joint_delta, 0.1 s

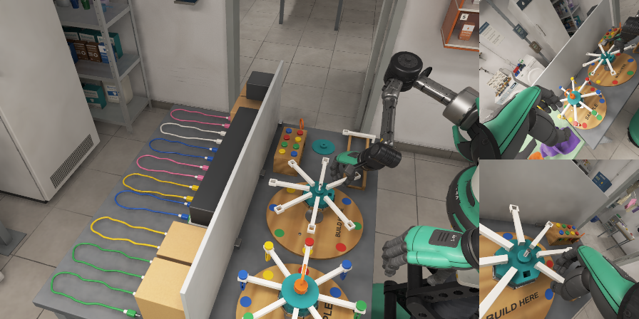R joints 108 35 -106 128 66 -105 136, 399 -111 135, 4 -2 -100, 71 -70 4, 20, tips 15 30 125, 24 65 126, 6 65 125, -10 41 61, -22 40 55. L joints 105 103 -44 123 118 -100 10, 267 355 417, 0 0 -100, -94 35 0, 46, tips 15 -16 125, 21 -77 126, 4 -77 125, -12 -78 122, -28 -80 109. Torso joints 290. Base. Camera 451 790 1023, 22 -70 -68, -96 -29 -1

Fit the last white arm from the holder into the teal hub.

R531504495505525506495501t500500500i500501500m500500500r500500502l500500502 L501497503498500497501501t500500500i500500500m500501500r500500500l500499500 T498 B500500500
